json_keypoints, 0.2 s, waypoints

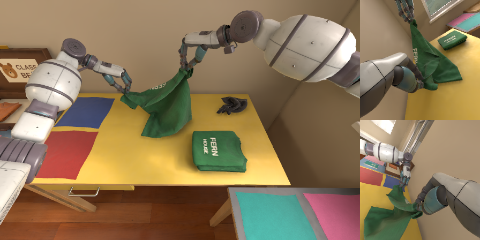R 788 -24 1113, 19 33 -93, 45 81 38, 0, tips 19 48 154, 29 65 155, 6 65 154. L 839 292 947, 5 -17 -98, -19 97 -17, 0, tips 22 -53 153, 29 -72 154, 6 -67 154. Base. Head 0 48. Camera 203 0 1422, 67 0 -74, 0 -100 0
{"right": {"points": [765.8, -62.7, 1223.9, 783.8, -31.7, 1109.0, 792.9, -15.5, 1116.5], "thumb": [19.1, 47.8, 153.6], "index": [28.9, 64.5, 155.2], "middle": [5.9, 64.7, 154.2]}, "left": {"points": [833.4, 312.0, 1065.5, 837.2, 301.7, 945.6, 840.9, 282.4, 949.1], "thumb": [22.0, -53.1, 153.0], "index": [29.4, -71.7, 154.0], "middle": [6.5, -66.6, 154.2]}, "base": [0.0, 0.0, 0.000], "head": [0.002, 0.837]}

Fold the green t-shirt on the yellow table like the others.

{"right": {"points": [762.0, -69.1, 1239.8, 779.9, -37.7, 1124.9, 788.9, -21.5, 1132.5], "thumb": [26.1, 84.0, 137.1], "index": [28.8, 39.7, 143.3], "middle": [6.7, 54.0, 148.8]}, "left": {"points": [811.0, 349.2, 1123.9, 816.3, 331.5, 1004.9, 821.8, 312.6, 1009.7], "thumb": [26.0, -85.5, 137.6], "index": [29.0, -51.1, 145.2], "middle": [6.9, -55.8, 148.7]}, "base": [0.0, 0.1, 0.000], "head": [0.004, 0.837]}
